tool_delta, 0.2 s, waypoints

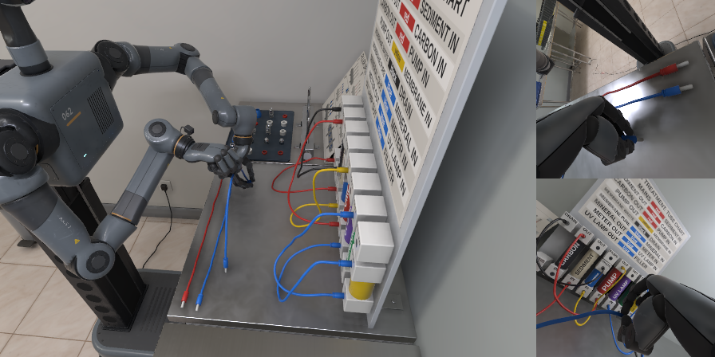R -110 583 665, 53 82 -21, 77 -57 -29, 0, tips 17 36 108, 24 52 110, 6 45 63, -14 43 56. L -90 756 835, 48 87 -14, 78 -34 53, 6, tips 16 -36 123, 24 -57 125, 6 -59 124, -13 -54 121. Base. Camera 791, -2 67 74, 100 3 0

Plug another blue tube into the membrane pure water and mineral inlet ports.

R500500500t502513493i499487491m500500500r500500500 L500500499500500500494t503488496i499508497m500505498r499499500 B500500500
